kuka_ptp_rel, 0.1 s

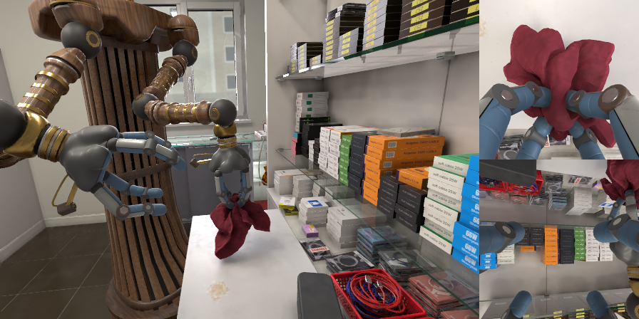R joints 74 41 -63 88 94 -78 -110, 730 -391 1114, 44 76 -47, -44 64 63, 109, tips 0 -65 179, 64 0 179, 0 64 179, -64 0 179. L joints -73 56 81 79 -57 -87 -4, 669 -100 946, 7 5 -100, -100 1 -7, 16, tips 0 18 178, 22 0 179, 1 -17 180, -20 1 179. Torso joints 517. Camera 1159 -672 1273, -61 75 -24, 78 62 -4

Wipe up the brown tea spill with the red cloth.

R: GRIP(109.8)
L: PTP_REL {A1 -0.37, A2 0.22, A3 -1.48, A4 2.14, A5 -1.22, A6 -1.04, A7 -0.42}
L: GRIP(1.2)
